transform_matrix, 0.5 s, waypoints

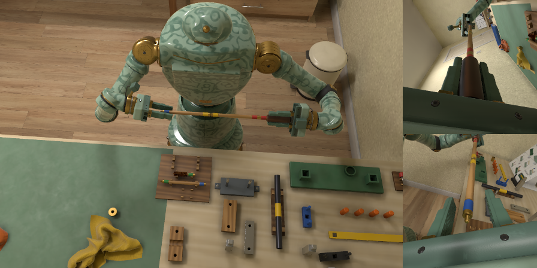R 423 -117 257, 0 97 -24, 86 12 49, 46. L 421 246 258, 1 -100 0, 62 0 -78, 25. Base. Camera 1042 38 1295, -46 -3 -89, -7 100 0
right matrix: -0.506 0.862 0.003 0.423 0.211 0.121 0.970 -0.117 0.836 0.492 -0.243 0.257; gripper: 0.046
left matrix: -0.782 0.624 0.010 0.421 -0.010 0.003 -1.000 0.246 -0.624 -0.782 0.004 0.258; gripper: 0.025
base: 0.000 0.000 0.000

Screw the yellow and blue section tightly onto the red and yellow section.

right matrix: -0.974 0.224 0.004 0.422 0.022 0.075 0.997 -0.117 0.223 0.972 -0.078 0.257
left matrix: -0.881 -0.473 0.019 0.421 -0.015 -0.012 -1.000 0.246 0.473 -0.881 0.004 0.259; gripper: 0.000
